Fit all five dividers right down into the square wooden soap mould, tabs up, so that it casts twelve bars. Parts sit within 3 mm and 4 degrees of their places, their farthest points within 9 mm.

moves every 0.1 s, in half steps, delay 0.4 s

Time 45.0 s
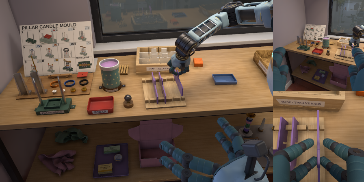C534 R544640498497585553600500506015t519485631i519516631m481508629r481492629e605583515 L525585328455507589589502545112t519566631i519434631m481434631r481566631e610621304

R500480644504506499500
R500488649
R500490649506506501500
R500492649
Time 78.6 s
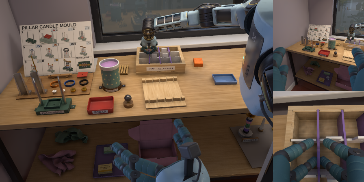C534 R512648572502584554600500497015t519485631i519516631m481508629r481492629e579582513 L503585328454508589589503545112t519566631i519434631m481434631r481566631e588621304

Rm500502499r500498499
Rm500508499r500492499
hold
Rm500508499r500492499
Rm500502501r500498501
Rm500499502r500501502
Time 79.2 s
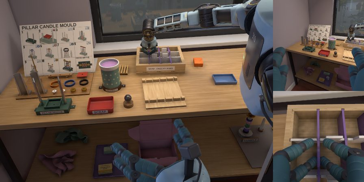C534 R512649572502584554600500497015t519485631i519516631m481508629r481492629e579583512 L503585328454507589589502545112t519566631i519434631m481434631r481566631e588621304

Rm500497502
Rm500498502r500502502
hold
hold
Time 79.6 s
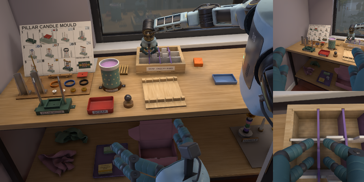C534 R512649572502584554600500497015t519485631i519516631m481516628r481484628e579583512 L503585328455508589589503545112t519566631i519434631m481434631r481566631e588621304

hold
R502484499t500494500i500506500m500508500r500492500
R502464499t500482500i500518500m500520500r500480500
R502438499t500471500i500529500m500530500r500470500
R503414498t500474500i500527500m500527500r500473500
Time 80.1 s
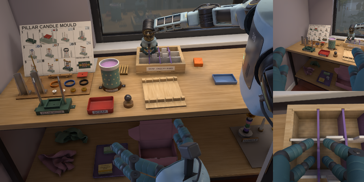C534 R512649572502584554600500497015t519485631i519516631m481514631r481486631e579583512 L503585328454508589589503545112t519566631i519434631m481434631r481566631e588621304

R504392495
R507378493e519452518
R513372484
R521376474
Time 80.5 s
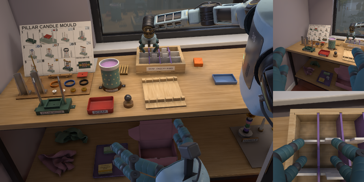C534 R512643572501584554600500497056t519462631i519535631m481535632r481465632e580581513 L503585328455508589589503545112t519566631i519434631m481434631r481566631e588621304

R531396463
R538422456
R536452457
R531474463
